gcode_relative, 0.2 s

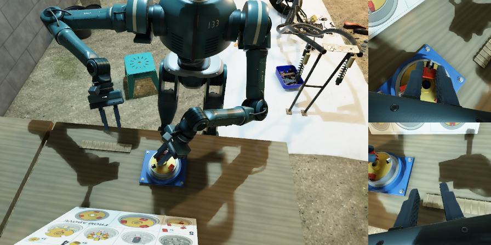R 428 -268 998, 67 24 -70, 33 -94 -1, 32. L 522 -88 955, 36 -56 -74, -84 -54 -1, 19. Base. Camera 858 13 1703, -55 -3 -83, -9 100 2

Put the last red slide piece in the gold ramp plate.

T2 G91 G1 X0.2 Y-7.2 Z-6.6 A0.3 B0.2 C-2.1 S13.5
